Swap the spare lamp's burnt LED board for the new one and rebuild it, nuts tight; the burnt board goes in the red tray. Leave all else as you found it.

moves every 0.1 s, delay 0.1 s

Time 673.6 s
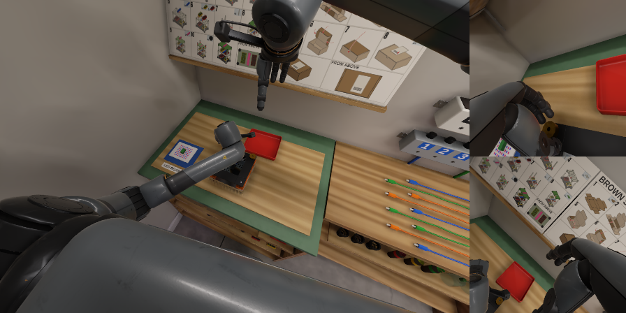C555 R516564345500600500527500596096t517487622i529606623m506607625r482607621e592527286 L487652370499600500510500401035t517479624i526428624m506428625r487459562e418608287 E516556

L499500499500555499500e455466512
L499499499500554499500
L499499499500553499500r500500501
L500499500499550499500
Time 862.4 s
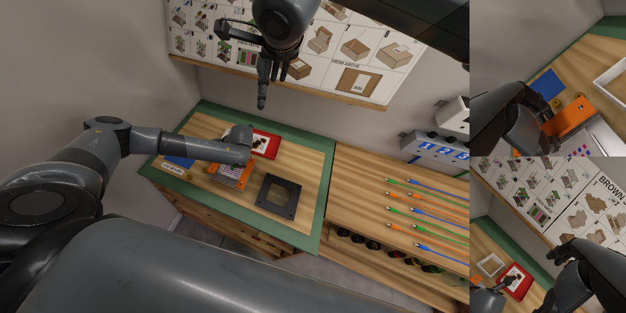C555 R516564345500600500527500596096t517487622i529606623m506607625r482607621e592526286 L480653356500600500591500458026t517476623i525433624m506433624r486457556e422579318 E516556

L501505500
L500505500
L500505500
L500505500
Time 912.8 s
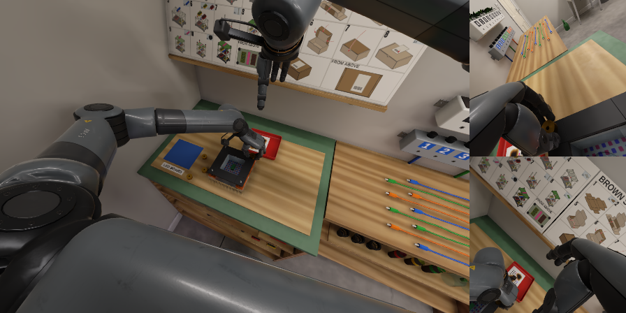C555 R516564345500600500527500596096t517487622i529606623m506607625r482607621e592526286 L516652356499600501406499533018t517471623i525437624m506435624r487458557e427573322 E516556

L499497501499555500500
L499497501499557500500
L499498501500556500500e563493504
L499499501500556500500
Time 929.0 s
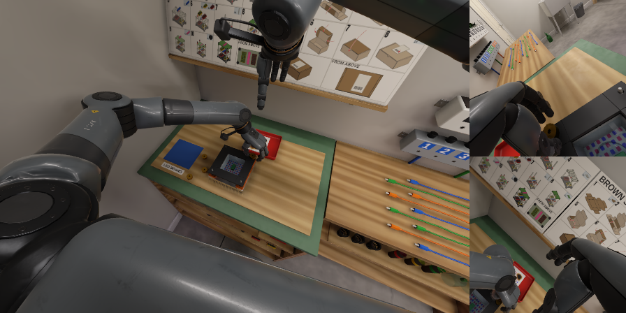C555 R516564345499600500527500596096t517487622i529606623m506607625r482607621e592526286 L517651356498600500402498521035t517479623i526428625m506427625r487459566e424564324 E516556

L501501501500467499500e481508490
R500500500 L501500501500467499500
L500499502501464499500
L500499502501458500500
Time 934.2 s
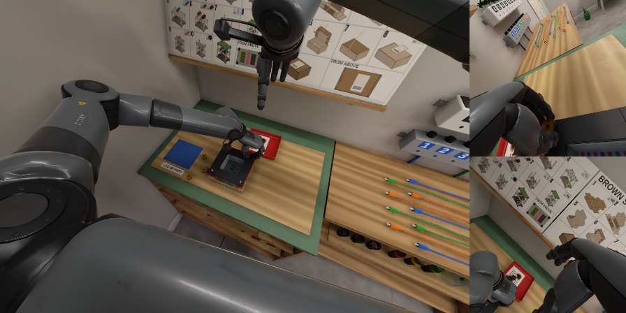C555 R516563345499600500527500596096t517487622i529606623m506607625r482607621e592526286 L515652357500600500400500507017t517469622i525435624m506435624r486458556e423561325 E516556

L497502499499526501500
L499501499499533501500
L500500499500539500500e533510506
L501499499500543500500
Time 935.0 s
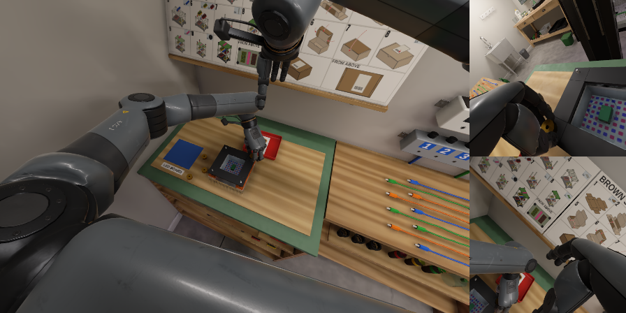C555 R516564345500600500527500596096t517487622i529606623m506607625r482607621e592526286 L515652356501600500462501593017t516469623i525436624m506435624r486458556e453569326 E516556

L500498498500546500500
L500499499500500500500
hold
hold
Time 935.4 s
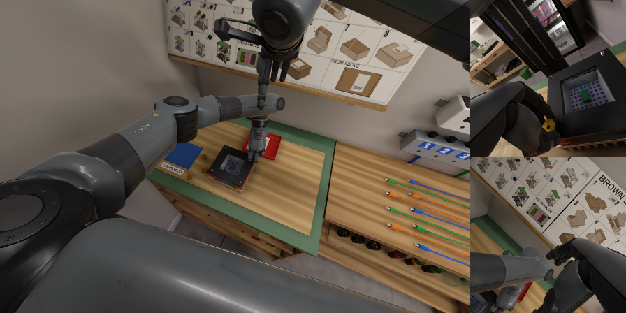C555 R516564345499600500527500596096t517487622i529606623m506607625r482607621e591526286 L515652357500600499489501599017t517469623i525436624m506435624r486458556e459570325 E516556

hold
hold
hold
hold
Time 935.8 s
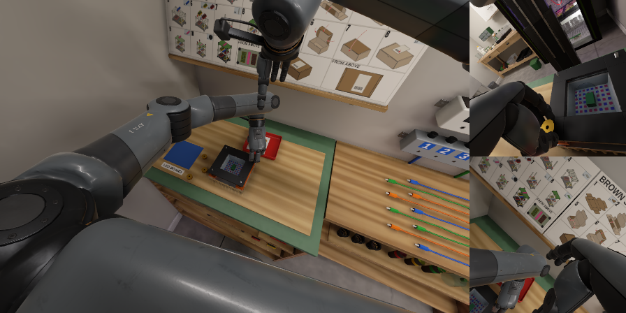C555 R516564345499600500527500596096t517487622i529606623m506607625r482607621e592526286 L515652356500600499488501599017t516469623i525436624m506435624r486458556e459570325 E516556

Lt504472489i499514495e497510497
Le495517493
L500498500e497520491
Le500520491
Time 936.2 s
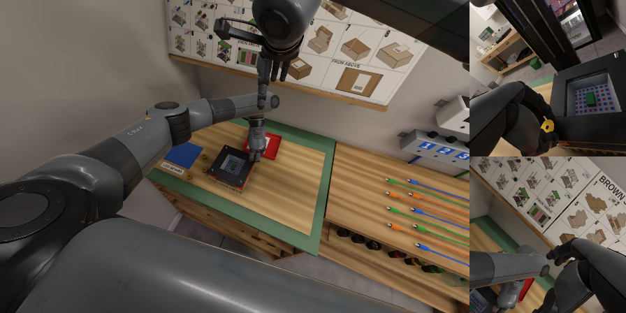C555 R516563345499600500527500596096t517487622i529606623m506607625r482607621e592526286 L516652356501600499489501599017t516469623i525436624m506435624r486458556e459577322 E516556

Le501518490
Le503517489
L500498501e507515489
L500498501501500500500e507515489
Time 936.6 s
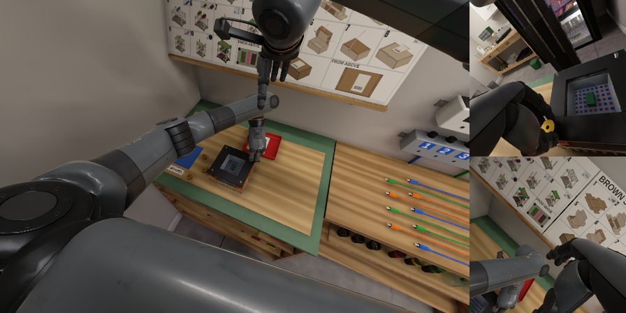C555 R516563345499600500527500596096t517487622i529606623m506607625r482607621e592526286 L516652356500600499488501599017t516469623i525436624m506435624r486458556e461584318 E516556

Le504510493
hold
hold
Lt503481493i499510497m500511496
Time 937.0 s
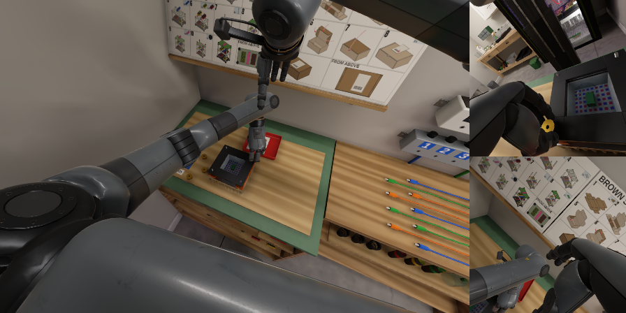C555 R516563345499600500527500596096t517487622i529606623m506607625r482607621e592526286 L516652356500600500488500599017t516469623i525436624m506435624r486458556e462587316 E516556

L500497500t501494498i500503499m500503499
Lt500501500i500499500m500499500
L500495501t500501500i500499500m500499500
L500485500t500502500i500499500m500499500e493495504
L498477500501498500500t500502500i500499500m500499500e484493508
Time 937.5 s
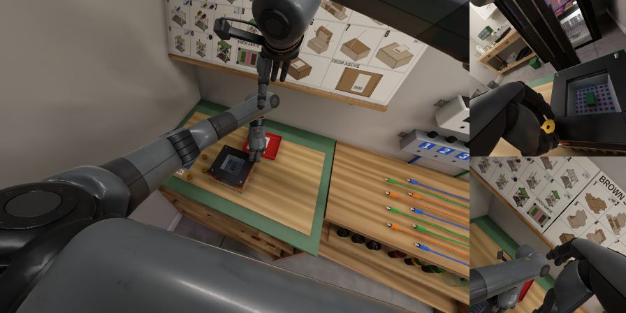C555 R516563345499600500527500596096t517487622i529606623m506607625r482607621e592526286 L516651356500600500488500599021t517471623i525433624m506432625r486458556e460586317 E516556

L491480501500488500500t500508500i501494500m500494500r500501502e469495508
L482487502499476500500t500509501i501493500m500494500r500501505e458503502
L474494504499465500500r500500506
L468500505499457500500r500501506
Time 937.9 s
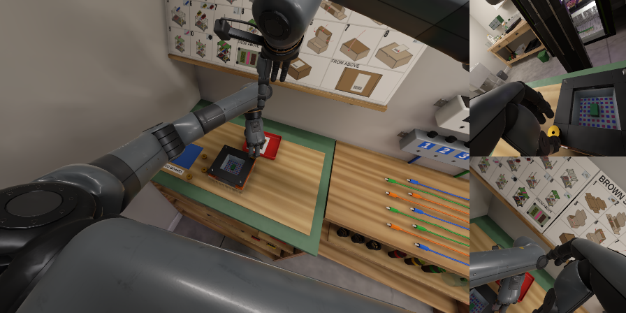C555 R516564345499600500527500596096t517487622i529606623m506607625r482607621e592526286 L510643357500600501464499593035t517478623i526427624m506427625r487459560e443588317 E516556

L466503505499454499500r500501505
L467503505500453499500
L468503506500454500500r500500502
L468503506499454500500r500500501
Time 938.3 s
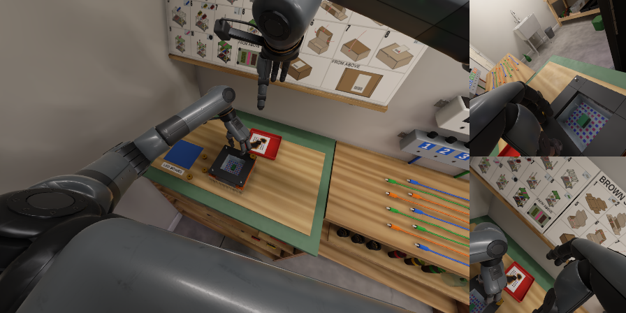C555 R516564345499600500527500596096t517487622i529606623m506607625r482607621e592526286 L496644360500600501412500547038t516481624i526426624m506426625r487460566e419596304 E516556

L468504506499454500500
L467504506499453500500
L468503507500453500500
L468505507500454500500e486514459
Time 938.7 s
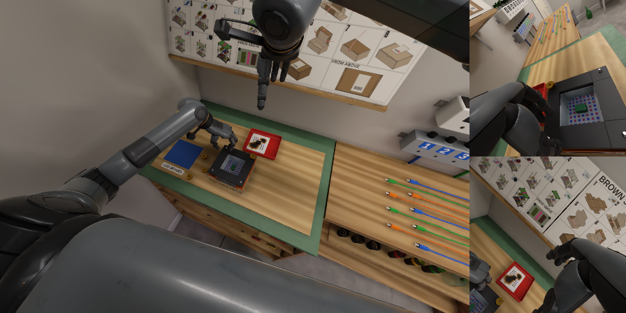C555 R516564345499600500527500596096t517487622i529606623m506607625r482607621e592526286 L481645363500600500402500478038t516481624i526426624m506426625r487460566e405600286 E516556

L469514507500455500500
L470524507500456500500
L473534507499459500500
L476540507499464500500
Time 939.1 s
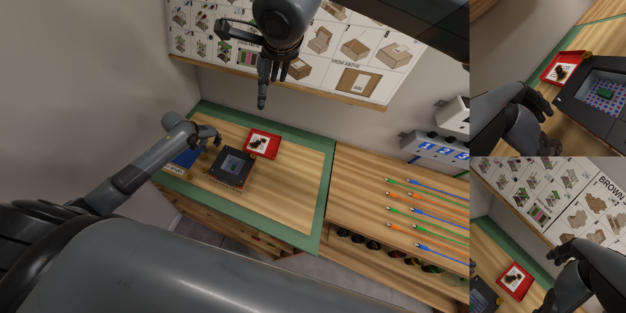C555 R516563345499600500527500596096t517487622i529606623m506607625r482607621e592526286 L467652366501600500438501422038t516481624i526426624m506426625r487460566e406608270 E516556

L481536505500472501500
L487526503500480501500
L495514501500490501500
L499506500500497501500
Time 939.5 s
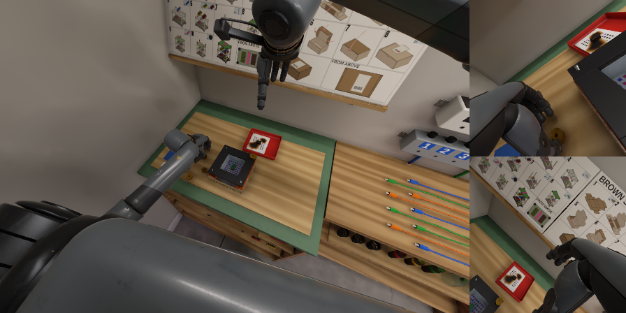C555 R516564345500600500527500596096t517487622i529606623m506607625r482607621e592526286 L459665368501600500471501404038t516481624i526426624m506426625r487460566e414614264 E516556

hold
hold
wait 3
L500500499
hold
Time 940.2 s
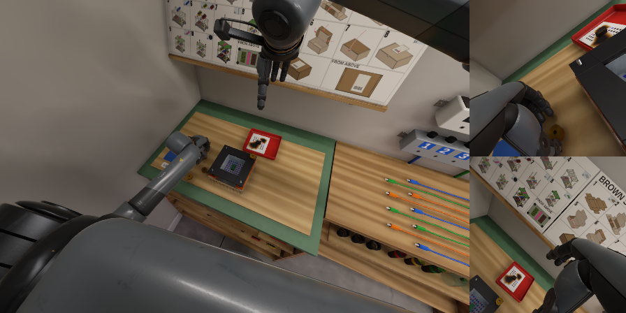C555 R516564345500600500527500596096t517487622i529606623m506607625r482607621e592526286 L459666368500600500472500404038t516481624i526426624m506426625r487460566e415614264 E516556

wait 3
L501501499
L501502499
L501504499
L500505500
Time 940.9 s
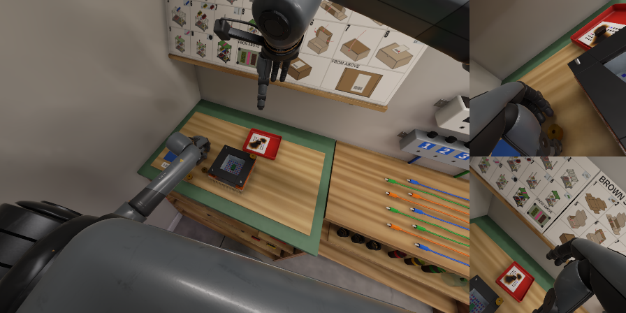C555 R516564345500600500527500596096t517487622i529606623m506607625r482607621e592526286 L460667367500600500472500404038t516481624i526426624m506426625r487460566e415615263 E516556

L500506500
L500505500
L500505500
L500505500
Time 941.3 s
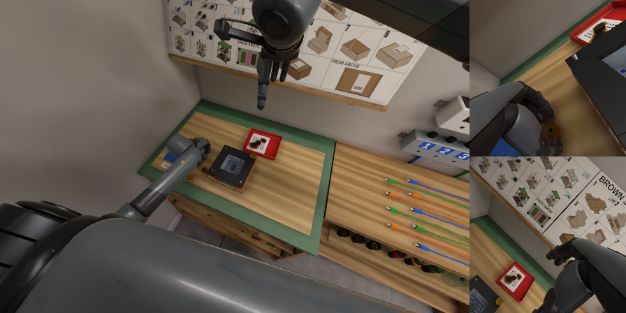C555 R516564345500600500527500596096t517487622i529606623m506607625r482607621e592526286 L459669367500600500472500404038t516481624i526426624m506426625r487460566e415615263 E516556

L500505500
L500505500
L500505500
L501504500
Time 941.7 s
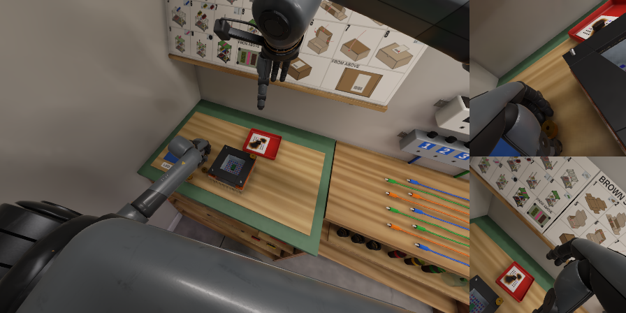C555 R516564345500600500527500596096t517487622i529606623m506607625r482607621e592526286 L459671368500600500472500404038t516481624i526426624m506426625r487460566e416615263 E516556

L500500500
hold
hold
hold
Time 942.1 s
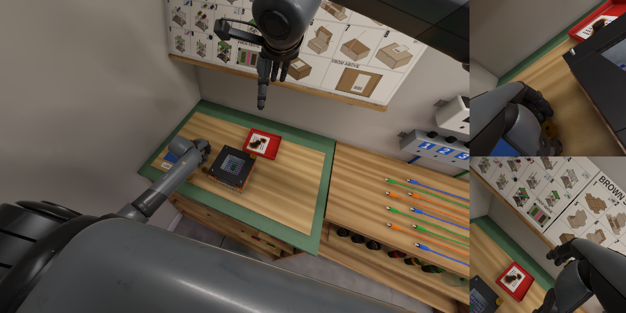C555 R516564345500600500527500596096t517487622i529606623m506607625r482607621e592526286 L459671368500600500472500404038t517481624i526426624m506426625r487460566e416615263 E516556

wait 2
Lt500495500i500503500m500504500
Lt500490500i499508500m500510500
Lt500488500i499511500m500510500
Lt501494499i500501500m500502499
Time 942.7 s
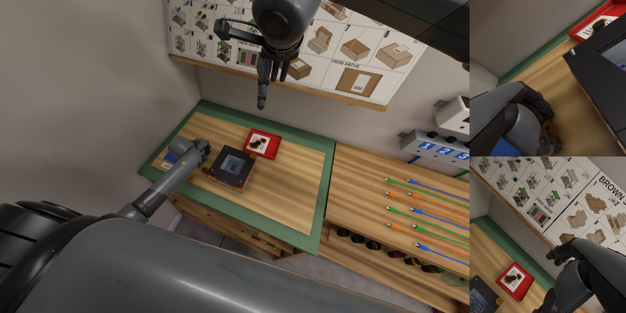C555 R516564345500600500527500596096t517487622i529606623m506607625r482607621e592526286 L459671368500600500472500404027t516476624i525432624m506433625r487460566e416615263 E516556

Lt501489497i500503499m500504498r500500498
Lt502483495i500506498m500507497r500500497
Lt501483495i499508498m500510497r500500497
Lt501484495i499508498m500511496r500500497
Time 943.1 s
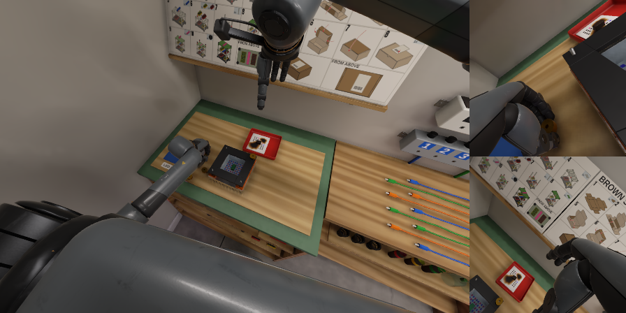C555 R516564345500600500527500596096t517487622i529606623m506607625r482607621e592526286 L459671367500600500472500404019t517470623i525435624m506434624r487459564e416615263 E516556

Lt500487497i500506499m500509497r500500497
Lt500489497i500504499m500508497r500500497
Lr500500497
L500499499
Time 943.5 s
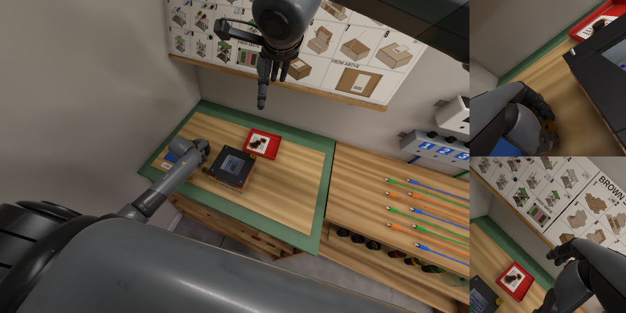C555 R516564345500600500527500596096t517487622i529606623m506607625r482607621e592526286 L459671368500600500472500404019t517470623i525435624m506434624r487459560e416615263 E516556

L500496499r500499497
L500488500500499500500
L502480500499497500500
L506475500499492501500r500499499
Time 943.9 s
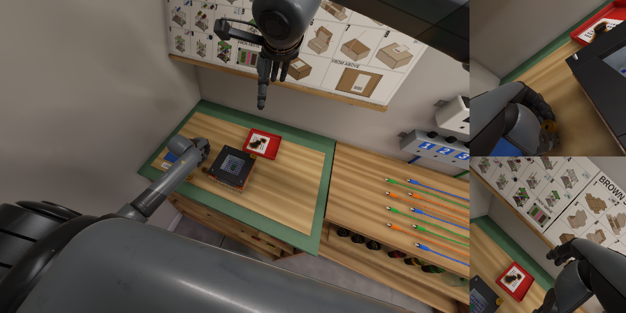C555 R516564345500600500527500596096t517487622i529606623m506607625r482607621e592526286 L460666367500600500474500403019t517470623i525436624m506434624r487459557e416615263 E516556

L512471501500485501500
L520465502500474500500t501487496i500505499
L527462502500465500500t501485496m500509497r500499500
L532466502499459501500t501483495i500507498m500510496e549507523
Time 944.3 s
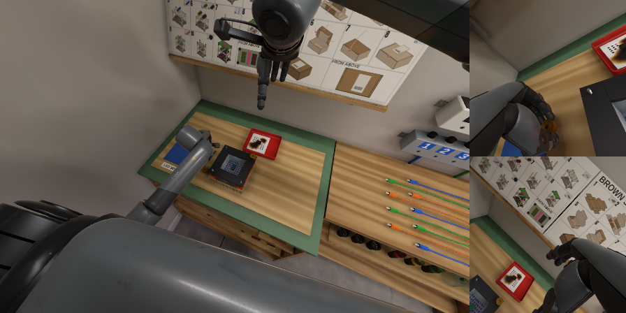C555 R516563345500600500527500596096t517487622i529606623m506607625r482607621e592526286 L468652368500600500511500401019t517470623i525435624m506434624r486457556e430619265 E516556

L534476503499456501500m500511496e537497538
L535490504499454501500e530490546
L532502503500457501500e531487543
L524507502500466501500e533489528
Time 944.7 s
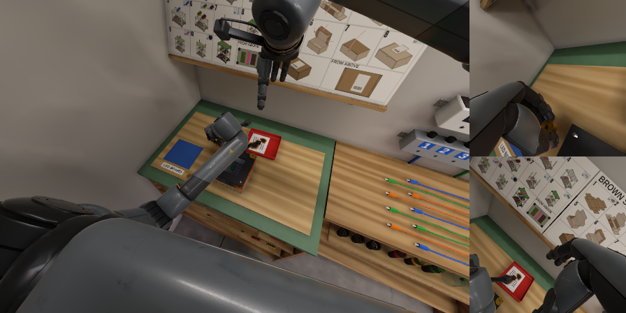C555 R516564345500600500527500596096t517487622i529606623m506607625r482607621e592526286 L482647369500600500570500429018t516470623i525436624m506434624r486457557e445616282 E516556

L517507501500478500500
L509504500500489500500
hold
Lt501487497i500504499m500509497
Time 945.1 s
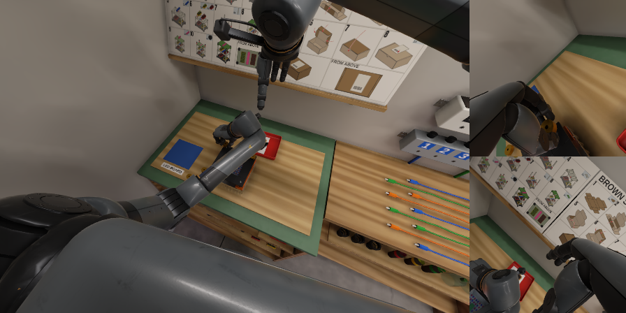C555 R516564345499600500527500596096t517487622i529606623m506607625r482607621e592526286 L487649370500600500584500445018t516470623i525436624m506434624r486457557e453614286 E516556

Lt501490497i500503499m500508497
Lt501489497
hold
L502501499
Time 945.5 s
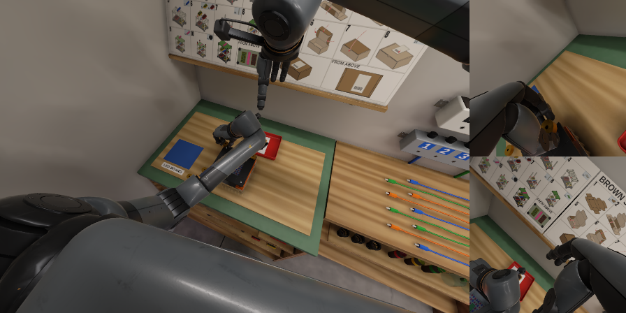C555 R516564345500600500527500596096t517487622i529606623m506607625r482607621e592526286 L487649370500600500583500445019t516470623i525436624m506434624r486457557e453614286 E516556

L503501499
L503501500
L501502500
hold
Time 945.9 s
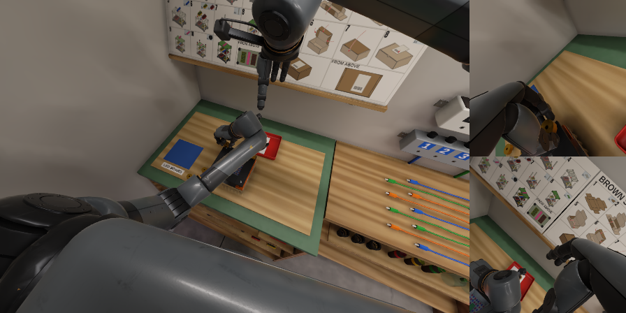C555 R516564345500600500527500596096t517487622i529606623m506607625r482607621e592526286 L488650370500600500583500445019t516470623i525436624m506434624r486457557e454614286 E516556

L499503500
L498503500
L497503499
L498503499
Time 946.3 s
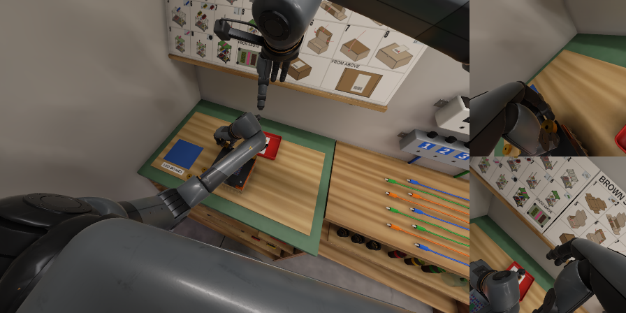C555 R516564345500600500527500596096t517487622i529606623m506607625r482607621e592526286 L487651370500600500583500445019t516471623i525436624m506434624r486457557e453615286 E516556

L500503500
L500505500
L500505500
L500504500t500487496i500504499
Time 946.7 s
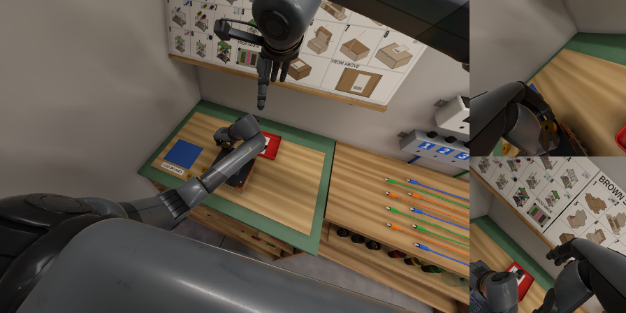C555 R516564345499600500527500596096t517487622i529606623m506607625r482607621e592526286 L487652370500600500583500445019t517471623i525436624m506435624r486457557e453615285 E516556

L499500500t501484495i500505499m500509497
hold
hold
hold
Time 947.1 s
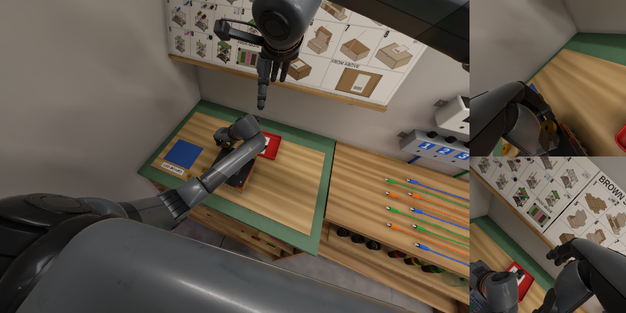C555 R516564345499600500527500596096t517487622i529606623m506607625r482607621e592526286 L487652369500600500583500445018t516471623i525436624m506435624r486457557e453615285 E516556

hold
hold
L500500499500522500500t501483495i500505499e474504495
L500500497500545500500t501484495
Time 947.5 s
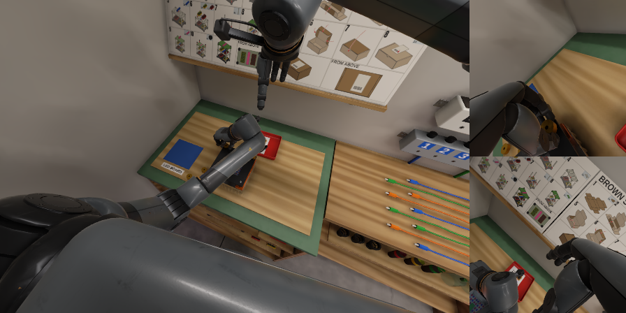C555 R516564345499600500527500596096t517487622i529606623m506607625r482607621e592526286 L487652369500600500575500434018t516470623i525437624m506435624r486457557e448615284 E516556

L499500497500553499500t500486496i500504499e442501488
L499500497500553499500t500485495i500505498
L498500498500554499500e444487496
L498500498500554499500t500486496
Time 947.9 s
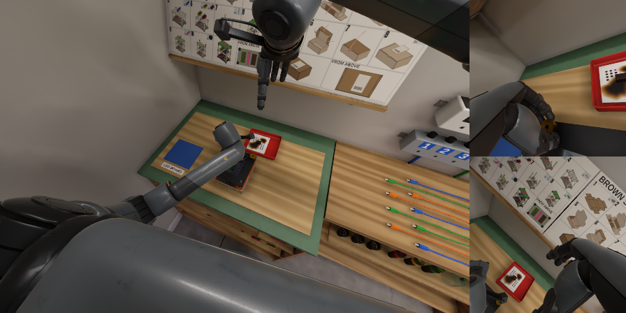C555 R516564345499600500527500596096t517487622i529606623m506607625r482607621e592526286 L487652369500600500515500401018t517470623i525436624m506435624r486457557e431615281 E516556

L498500499500554500500
L497500499500554499500e456466520
L497500499500553499500
L498500499500552499500
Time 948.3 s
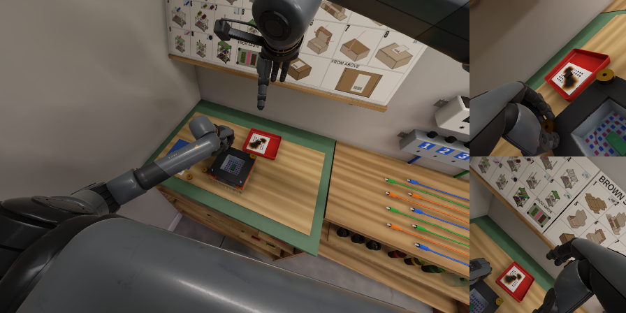C555 R516564345499600500527500596096t517487622i529606623m506607625r482607621e592526286 L487652369499600500431499428018t517470623i525435624m506434624r486457557e406599289 E516556

L498499499500550499500
L499499500499549499500
L499499500499549500500e519485530
L499499500500551499500
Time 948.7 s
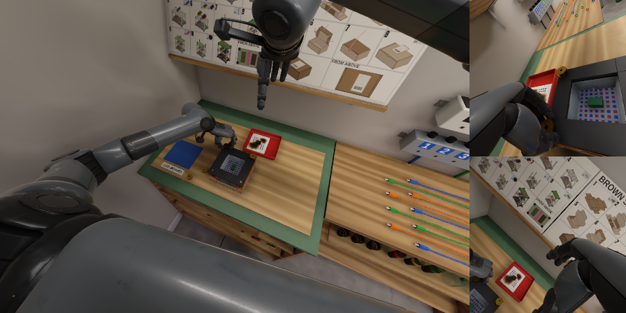C555 R516564345500600500527500596096t517487622i529606623m506607625r482607621e592526286 L486652369499600500400499494018t517470623i525436624m506434624r486457557e407588303 E516556

L499499500500553499500
L498499501499554499500
L498500502499554500500
L499500502500549500500e548484527
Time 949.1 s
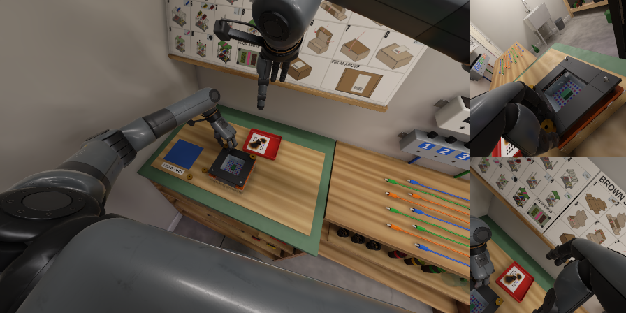C555 R516564345500600500527500596096t517487622i529606623m506607625r482607621e592526286 L486652369501600500427501568018t516470623i525436623m506434624r486457557e426584316 E516556

L499500501500530500500
L499500500500511501500
L499500500501502501500t499490497i500503499
Lt499492498i500502500m500508497
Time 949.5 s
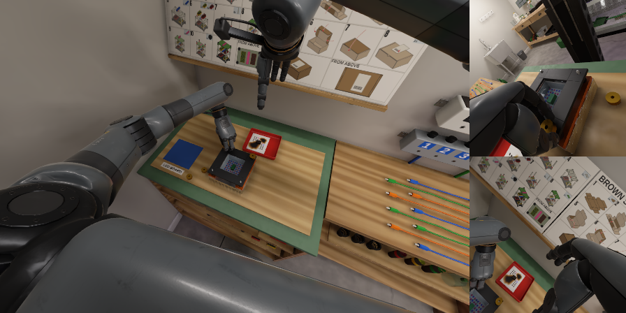C555 R516563345500600500527500596096t517487622i529606623m506607625r482607621e592526286 L486652369500600499448501585018t516470623i525436624m506434624r486457557e434580320 E516556

hold
Lt500493499m500506498
L500500500500499500500t500497499i500501499m500502499
Lt500500499i500499500m500499500
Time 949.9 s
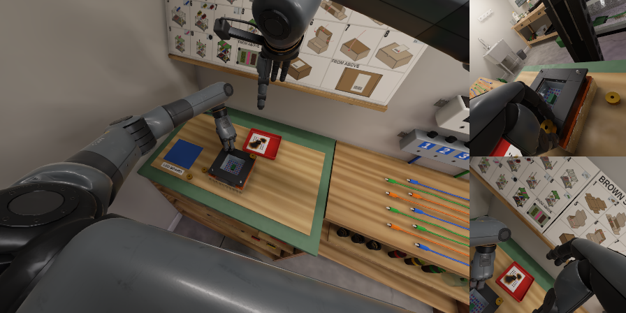C555 R516563345499600500527500596096t517487622i529606623m506607625r482607621e592526286 L485652370500600500448500585019t516471623i525436624m506434624r486457557e433581320 E516556

L501500499500499500500t500501500m500499500
L502499499500495500500t500501500i500498500m500498500
L503498498500475500500t500502500i500497500m500498500
L503496498500455500500t500506500i501494500m500495500r500501501
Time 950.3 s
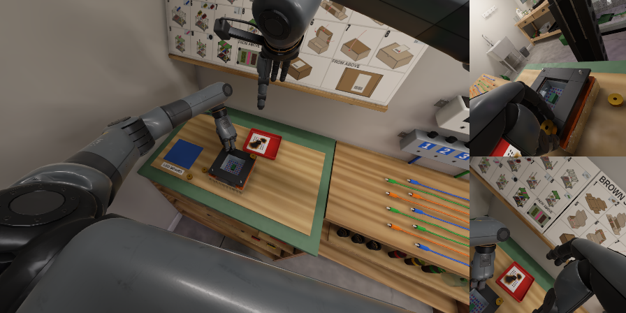C555 R516563345499600500527500596096t517487622i529606623m506607625r482607621e592526286 L486652369500600500434500575025t516474623i525433624m506431625r486457557e428582318 E516556

L502496498500446500500t501506500r500501505e448507473
L502497498500444500500i500497501r500501505
L502498499500447500500t501502500i500498501r500501505
L502500500500450500500r500501505
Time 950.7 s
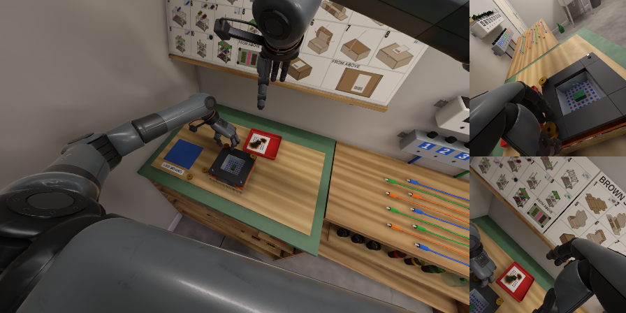C555 R516563345500600500527500596096t517487622i529606623m506607625r482607621e593526286 L487651369499600500400499503035t517479623i526428625m506427625r487458562e409584307 E516556

L501501501500453500500t500499500r500501504
L501501501501456499500r500501503e487515475
L500500502501456499500
L499499501501452500500
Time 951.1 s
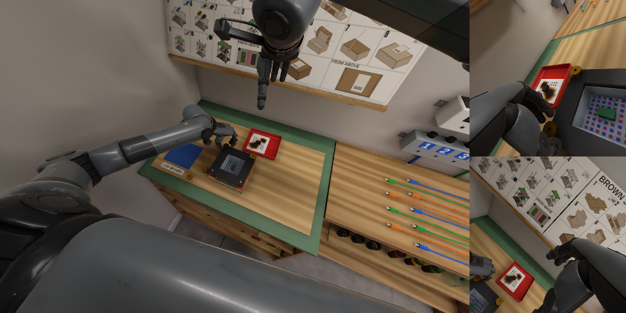C555 R516564345499600500527500596096t517487622i529606623m506607625r482607621e592526286 L487651370500600499421499439035t517479623i526428625m506427625r487460566e403591296 E516556

L499499501501448500500
L501500501501445500500
L501501500500444501500
L501501500500443501500
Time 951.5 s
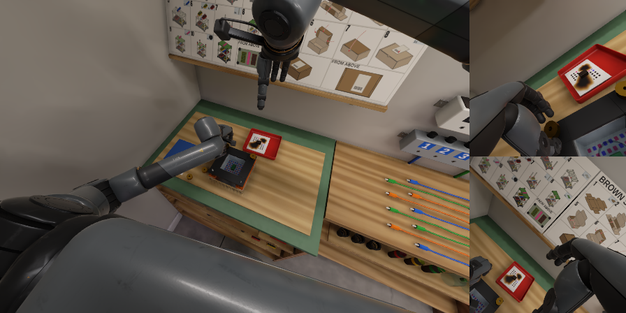C555 R516564345500600500527500596096t517487622i529606623m506607625r482607621e592526286 L487651370501600499489499401035t517479623i526428625m506427625r487460566e415607287 E516556

L501501499501443501500
L500502499500444502500
L499503500499447502500
L500502502500453501500e550498512
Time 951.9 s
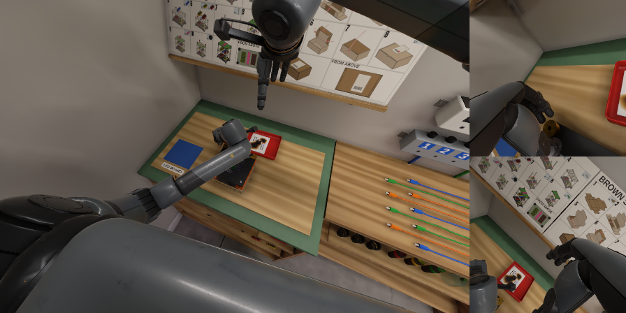C555 R516564345500600500527500596096t517487622i529606623m506607625r482607621e592526286 L486652370501600499567499426035t517479623i526428625m506427625r487460566e440614287 E516556

L501500501500471501500
hold
L499500500500499501500
hold
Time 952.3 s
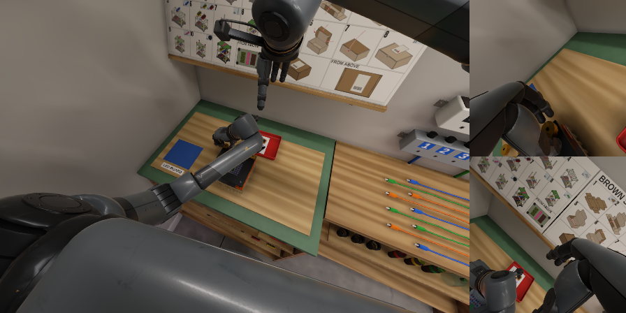C555 R516564345500600500527500596096t517487622i529606623m506607625r482607621e592526286 L486652370500600500583500445035t517479623i526428625m506427625r487460566e447613289 E516556

Lt500498500i500503500m500503500
Lt500492500i499506500m500508500
L500500500500501500500t500491500m500505500
Lt500501500i499506500m500505500
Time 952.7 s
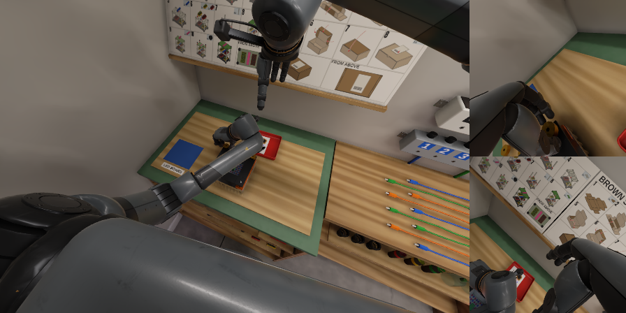C555 R516564345499600500527500596096t517487622i529606623m506607625r482607621e592526286 L486652370500600500583500445027t516476624i525432625m506432625r487460566e447613289 E516556

L498500499500501501500t501499500i500501500m500501500
L498500500500502501500t501493498i500503499m500503499r500500499
L499500500500506500500t501486497i500505498m500505498r500500497
L500500499500523500500t501482495i499507498m500506497
